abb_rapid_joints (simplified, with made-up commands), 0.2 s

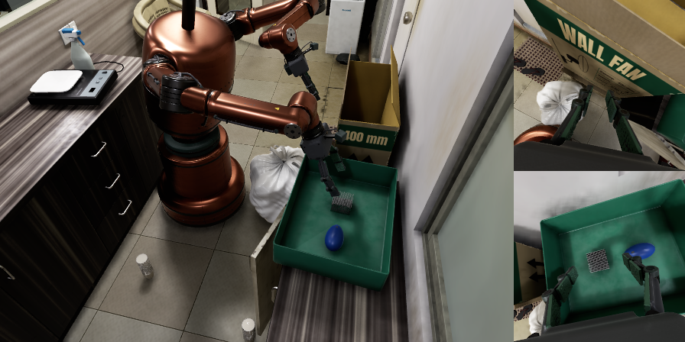R joints 117 64 -106 57 -64 57 1, 887 -300 874, 46 10 -88, 22 -98 1, 101. L joints 117 52 -78 124 84 -100 -51, 637 81 892, 42 23 -88, 54 -84 4, 32. Torso joints 163. Camera 1083 -1057 1655, -39 60 -70, 86 52 -3
T_ROB_R: MoveAbsJ [117.3,63.6,-105.6,57.2,-63.9,57.0,1.1], v10, fine, tool0;
T_ROB_R: g_MoveTo 100.9;
T_ROB_L: MoveAbsJ [117.2,52.1,-77.7,123.7,84.0,-100.1,-51.4], v10, fine, tool0;
T_ROB_L: g_MoveTo 32.0;
Set_torso [162.8];

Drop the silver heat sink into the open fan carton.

T_ROB_R: MoveAbsJ [117.8,62.7,-105.8,57.8,-64.5,57.2,2.9], v80, fine, tool0;
T_ROB_L: MoveAbsJ [116.8,53.9,-77.3,125.0,85.1,-100.7,-50.8], v80, fine, tool0;
